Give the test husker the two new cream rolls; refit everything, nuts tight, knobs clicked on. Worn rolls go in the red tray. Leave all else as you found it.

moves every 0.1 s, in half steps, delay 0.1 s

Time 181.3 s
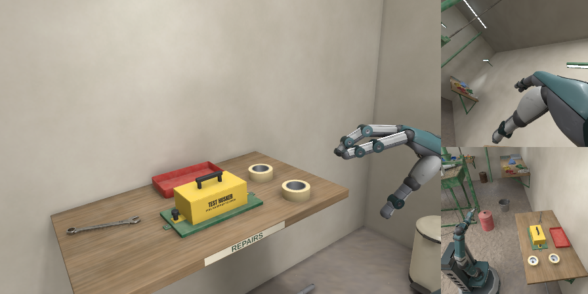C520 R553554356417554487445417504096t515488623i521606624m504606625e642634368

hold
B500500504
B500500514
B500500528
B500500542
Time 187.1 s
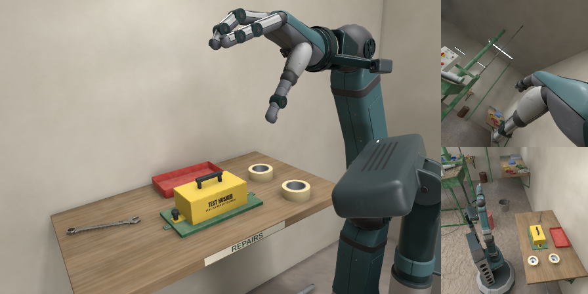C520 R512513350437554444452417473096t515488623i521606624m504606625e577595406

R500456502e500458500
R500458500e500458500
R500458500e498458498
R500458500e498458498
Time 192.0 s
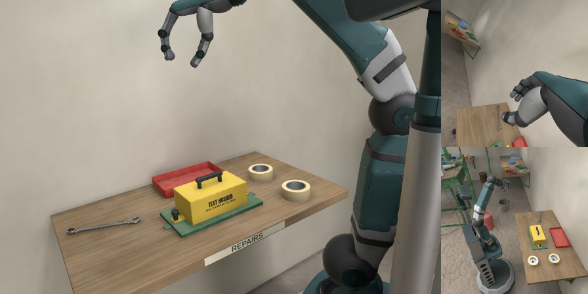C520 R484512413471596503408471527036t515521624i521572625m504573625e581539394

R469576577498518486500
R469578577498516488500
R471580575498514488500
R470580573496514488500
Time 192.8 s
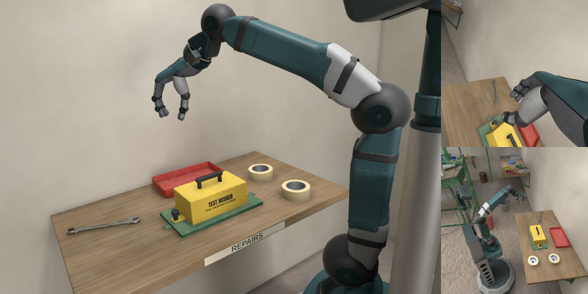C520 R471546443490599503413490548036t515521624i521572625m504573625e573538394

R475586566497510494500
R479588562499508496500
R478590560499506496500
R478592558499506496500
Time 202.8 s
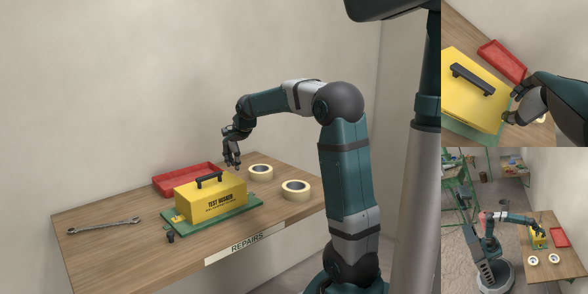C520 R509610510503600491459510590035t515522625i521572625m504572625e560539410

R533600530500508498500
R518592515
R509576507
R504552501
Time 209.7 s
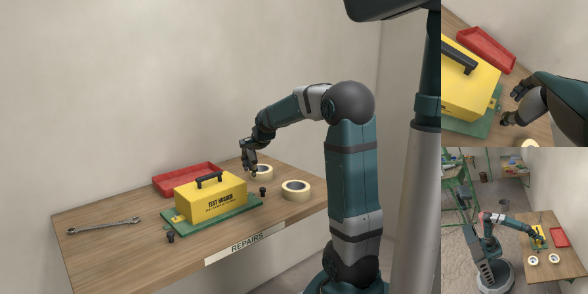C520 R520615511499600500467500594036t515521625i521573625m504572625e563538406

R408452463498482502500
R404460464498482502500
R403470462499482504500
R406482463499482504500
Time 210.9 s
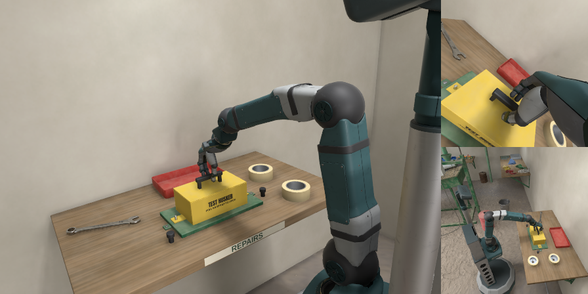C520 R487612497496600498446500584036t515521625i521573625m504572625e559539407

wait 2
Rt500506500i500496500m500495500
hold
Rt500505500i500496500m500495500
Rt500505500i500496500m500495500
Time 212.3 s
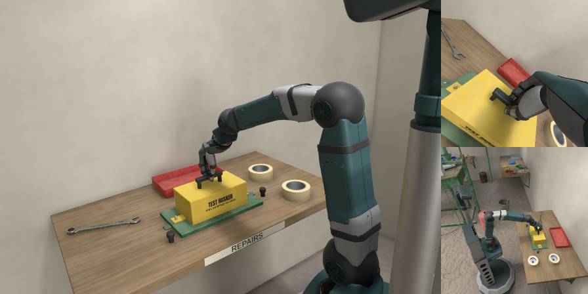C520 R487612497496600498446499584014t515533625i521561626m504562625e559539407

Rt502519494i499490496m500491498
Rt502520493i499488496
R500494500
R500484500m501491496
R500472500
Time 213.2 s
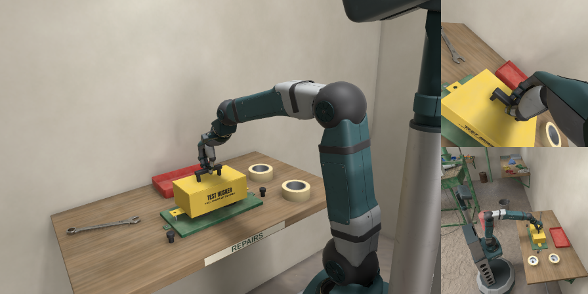C520 R486604497496600497446500584011t515535624i521560625m504560626e560538406

R500422500
R500438500
hold
R500492500
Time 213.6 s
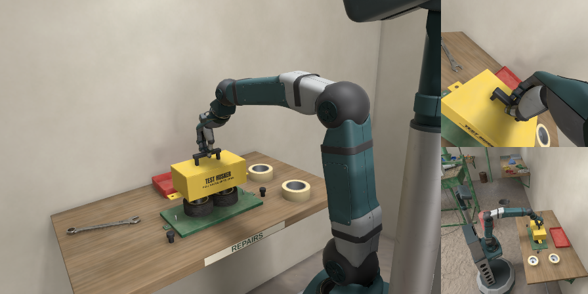C520 R487591497496600497446500584011t515535624i521560625m504560626e560538405

R500496500
hold
R495490495
R486478490500496500500
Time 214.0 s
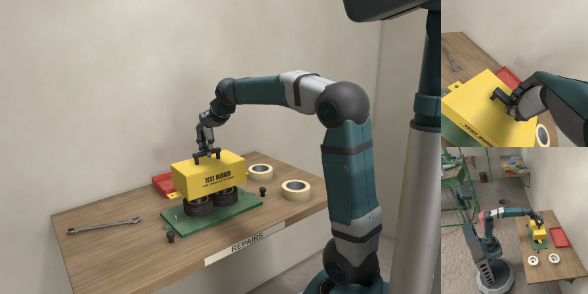C520 R486591497496600497446500584011t515535624i521560625m504560626e560538405

R471474480500492500500
R450480465500486500500t501520493m500493497
R435488455500482500500
R426494450502480500500
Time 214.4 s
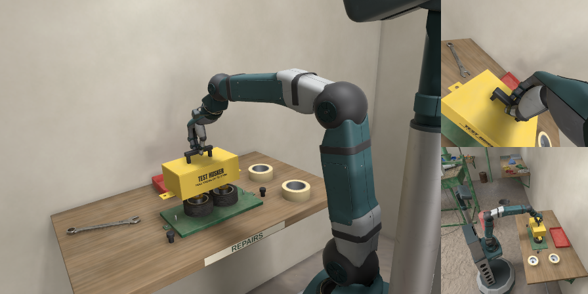C520 R479587492496600497439500579011t515535624i521561625m504560626e560538405

R424500449502480500500
R423504447500480500500
R423508447500480500500
R423510447500480502500
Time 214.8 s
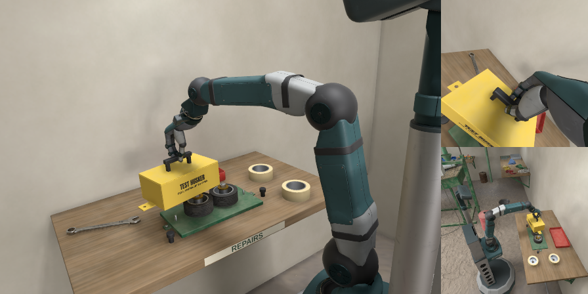C520 R463588481497600497428500569010t515535624i521561625m504560626e556539407

R423514447500482502500
R423514447500482502500
R425516446500482500500
R425520446500482500500
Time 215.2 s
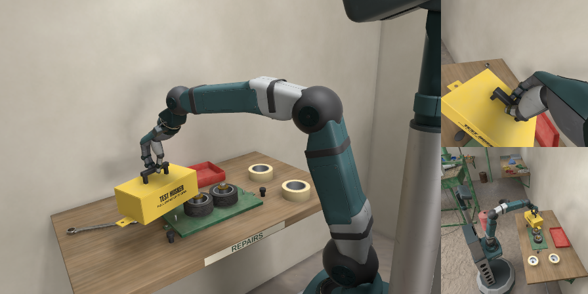C520 R447592470497600497419499559011t515535624i521561625m504560626e549540409

R426522448502482502500
R428524450502484502500
R430528450500486502500
R430534450500486502500
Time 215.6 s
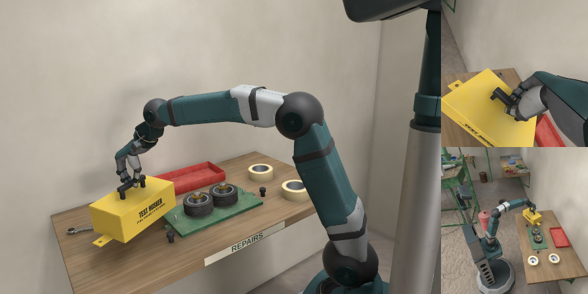C520 R432598459498600498412499548011t515535624i521561625m504560626e541543411

R434538453500486502500
R441544458500488500500
R457546468500492500500t500519493
R475542481500496502500
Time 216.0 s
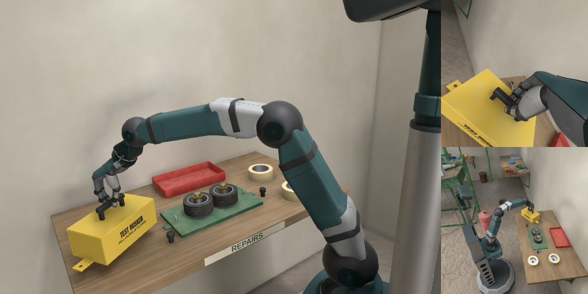C520 R418608450498600498408499539011t515535624i521561625m504560626e531547411

R491532491500498502500
R499524496
R502512498
R502502500
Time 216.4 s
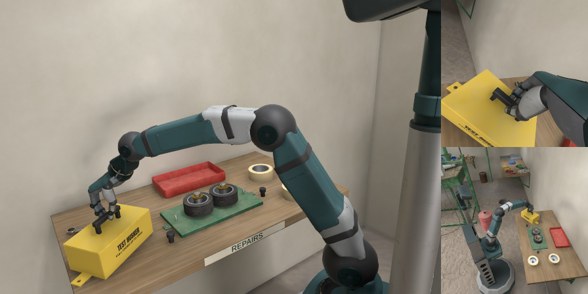C520 R416615448498600498407499538011t515535624i521561625m504561626e527549412

R502496500
hold
hold
hold
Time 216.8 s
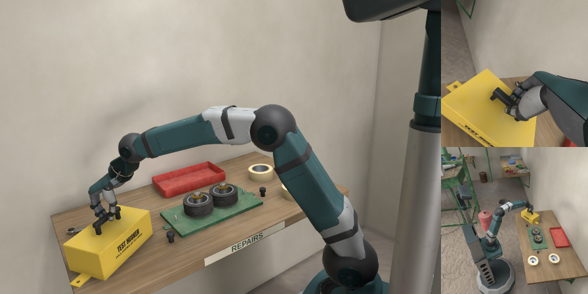C520 R416616448498600498407499538011t515535624i521561625m504561626e527549412

hold
R502494500
hold
hold
hold
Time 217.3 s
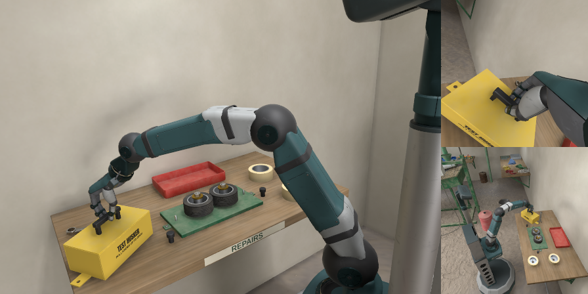C520 R416615448498600498407499538011t515535624i521561625m504561626e527548412

R502500500t500510497i500494498m500496499
Rt499500500i500499500m500499500
Rt500498500i500502500m500502500
R500496500t500496500i500504500m500504500
R500490500t500489500i500511500m500510499
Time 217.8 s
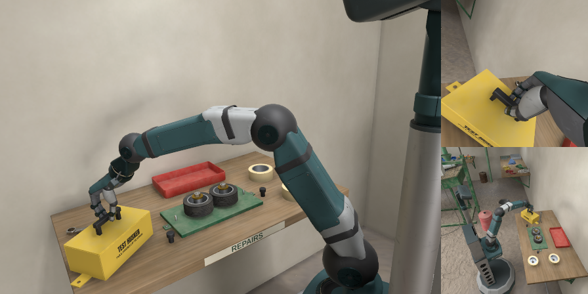C520 R416615448497600498407498538014t514533625i521562625m503562626e528548412

R500484500t501488499i500511500m500510499
R500474502t501492499i500506500
R500470502t500497500m501502500
R502480500
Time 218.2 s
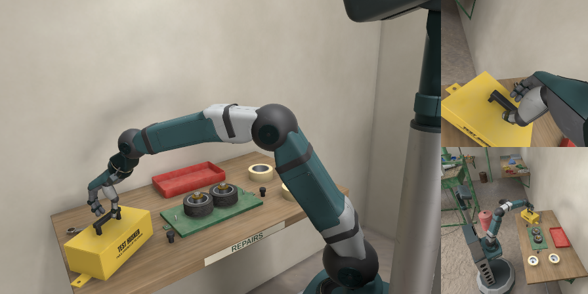C520 R416612448497600498407498538035t515522624i521573625m503572625e528548411

hold
R500498500
hold
R500500500
Rt500497500i500505501m500496498
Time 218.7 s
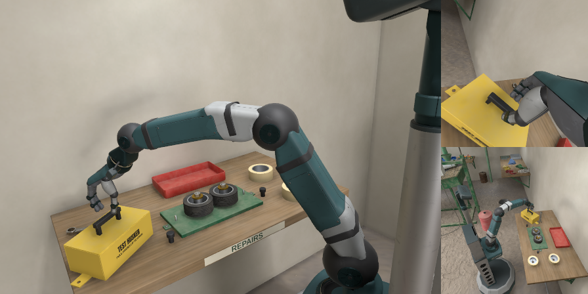C520 R416609448498600498407498538036t515521625i521572625m504572625e528548411

Rt500487501i498516502m500483487
Rt500475500i496526500m501474469
Rt500472498i495525497m502478461
Rt501480497i497516496m502489468
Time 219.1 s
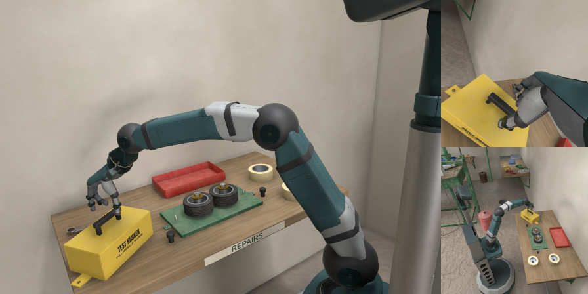C520 R416609448498600498407498538054t515503625i518595627m505549602e528548411

hold
Rt500496499m500499493
Rm500501496
Rm500501497
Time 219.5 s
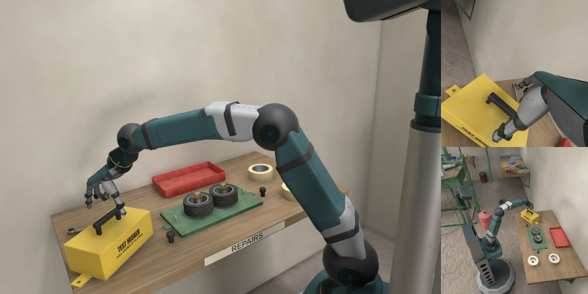C520 R416609448498600498407498538071t515488623i516605623m506543577e528548411

R502500502t500508502i499492502
R516494510500502500500t500518502i499481502
R531490522500504500500
R547490531500508500500t500511500i500488500
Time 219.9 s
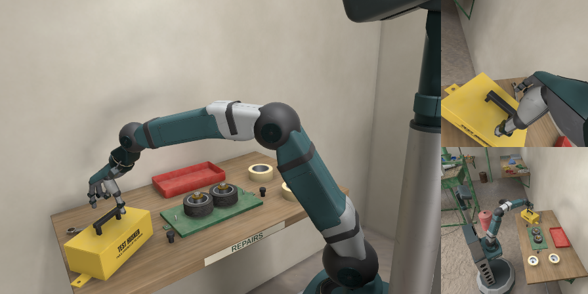C520 R418608450498600498408498539052t515500625i515592626m506544575e529547411

R556494538500510500500t500510500i500489500
R561494542500510498500t500511500i500488500
R561496544500512498500t500511500i500488500
R561500544500512500500t500509500
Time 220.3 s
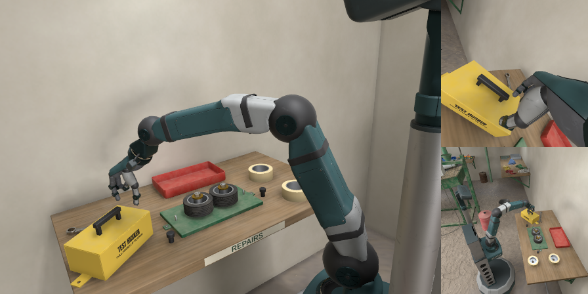C520 R430607458498600499411499546032t515513625i515577626m506544575e537544411

R563502543502512500500t500509500i500494500
R563502543502512498500t500499500i500497500
R561502546500512498500t501505498i501490498m500500498
R561504546500512498500t500503499i500497499m500500499
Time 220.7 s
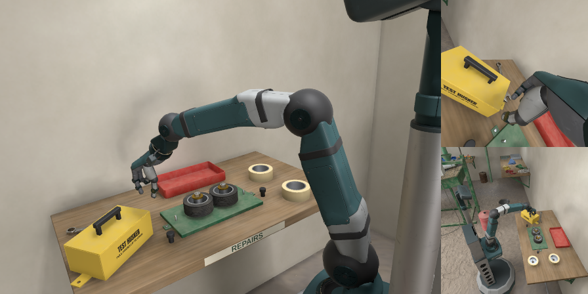C520 R443608467498600499416499554021t515520625i515570625m506543574e545541410

R563504543500512498500t501511498i501492498m500500498
R563504543500514498500t500500501i500501501m500500501
R563506545500514498500t500506499i500494499m500500499
R563510545500514500500t499498501i499505501m500500501
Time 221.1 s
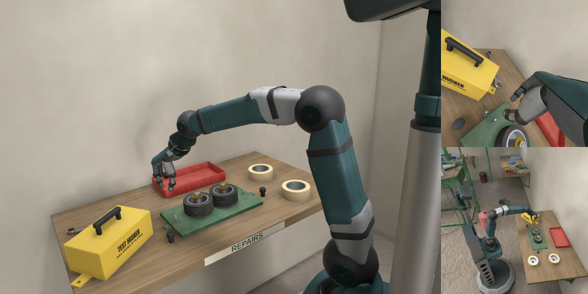C520 R456609476499600499421499562012t515526624i516564625m507543573e550540409

R563510543502514500500
R563512543502514498500t500497501
R561514544500514498500
R561520544500514498500
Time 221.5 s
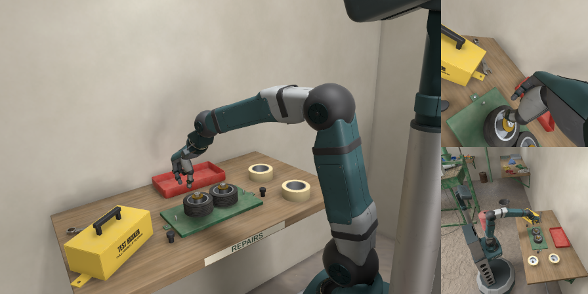C520 R469611485499600500428499570015t515526624i515568625m507543574e555539408

R558526540500514498500
R547532531500510500500
R532538524502508500500
R518536513
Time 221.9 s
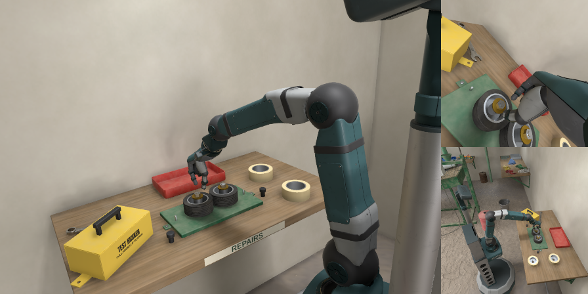C520 R479617492499600500435500576015t515525625i515568625m507543574e556539409

R507530505
R502518502
hold
hold
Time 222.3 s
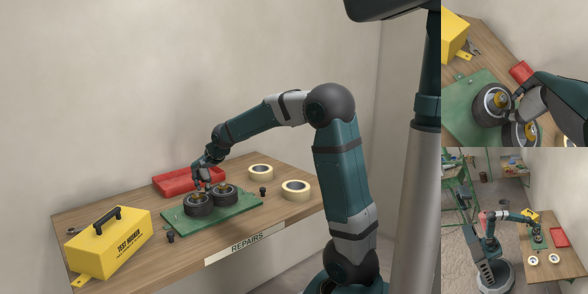C520 R481622493500600500436500577015t515525625i515568625m507543574e556539410

hold
R506502483500498498500
R507504467498496498500
R494502471500496500500
R477500483500494500500
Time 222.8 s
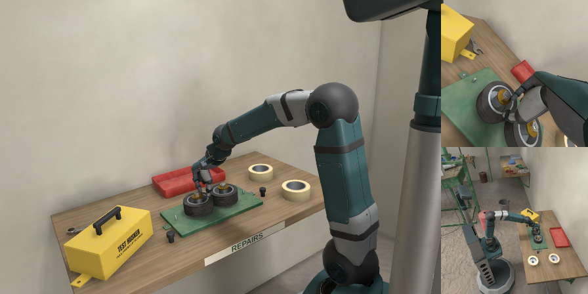C520 R482623490500600500435500576015t515525625i515568625m507543574e557539408

R472502476500492500500
R470502464500490500500i501497500
R467502470500490498500i502491499
R461502496i502487499
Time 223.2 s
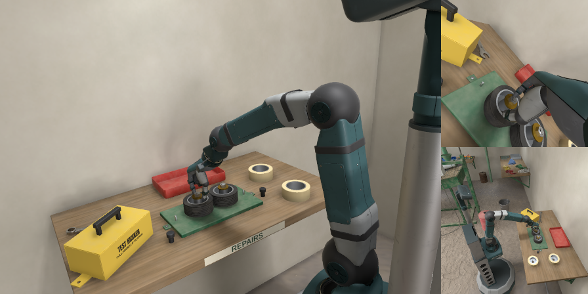C520 R478623486500600500431500573020t515525625i514578626m507543574e557539407

R462500528498500500500
R475500548500504500500i500499500
R502500538500506500500i500502500
R521500521500506500500
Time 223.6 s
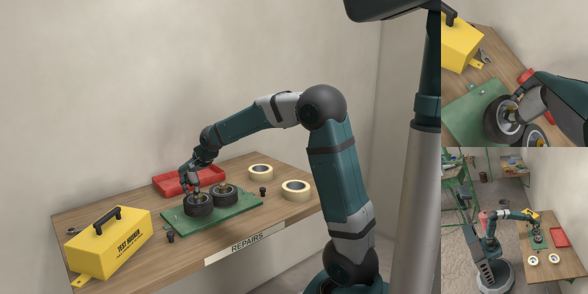C520 R471623490501600500430501572014t515525625i516566625m507543574e551540413

R526500523502506502500
R521500531502506502500t494502499
R528500522500506500500t492507499
R537500503500506500500t494511498
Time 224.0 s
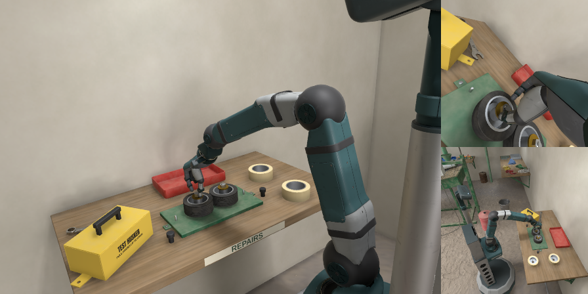C520 R475623495500600500434500575023t518517625i516568625m507543574e552541414

R536498470500502500500t498507499
R523498452500498500500t501501500
R498498462500494500500t502498500
R479498479500492500500
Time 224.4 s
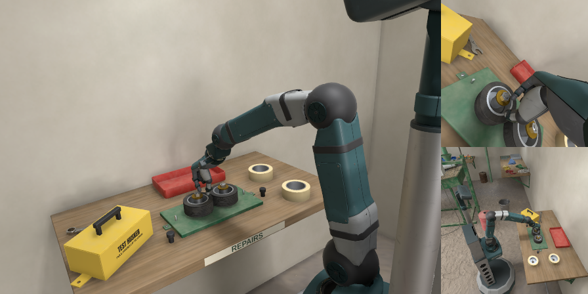C520 R481623491500600500435500576013t513528624i516568625m507543574e557539409

R474500476500492500500
R477500465500492500500
R470502474500492498500i502490499
R461502496498492498500i502487499
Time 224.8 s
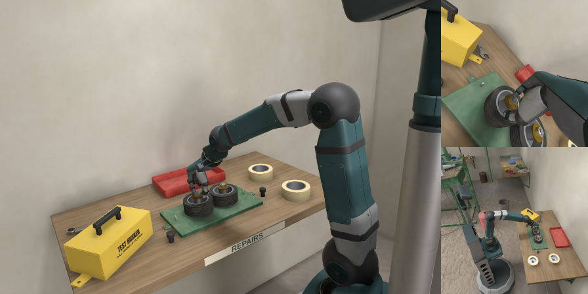C520 R478622486500600500431499573020t514525624i514577626m507543574e557539407

R464502528500498500500t501500501
R477500548500504500500i499500500
R502498538500506500500i499503500
R519500521500506500500
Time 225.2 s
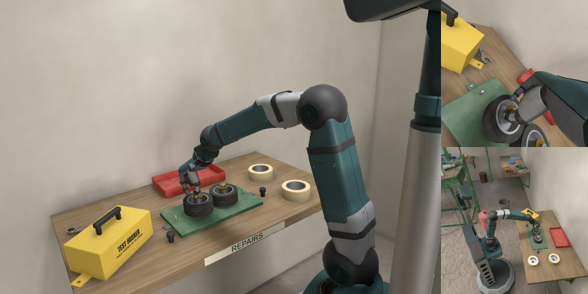C520 R471623490501600500430501571014t515525625i516565625m507543574e552540413

R524498523500508502500
R521500531500508502500t494502499
R528502522502506500500t492506498
R537500503502506500500t494511498
